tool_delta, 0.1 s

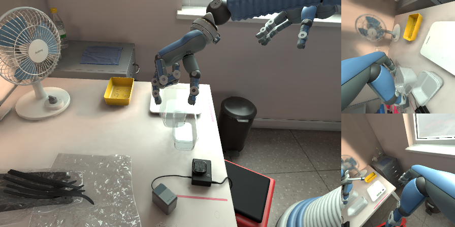R 461 394 919, -52 68 -52, -53 21 82, 154, tips 26 -17 196, 37 167 199, 7 168 200, -22 168 194. L 36 495 637, 2 73 -69, 99 -12 -10, 57, tips 27 -17 198, 26 -129 200, 11 -71 104, -19 -68 92. Camera 672, 3 66 75, 100 -5 0

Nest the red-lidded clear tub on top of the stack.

R500500500500500500500 L520537515491500494485t500495500i500505500m500501500r500500500
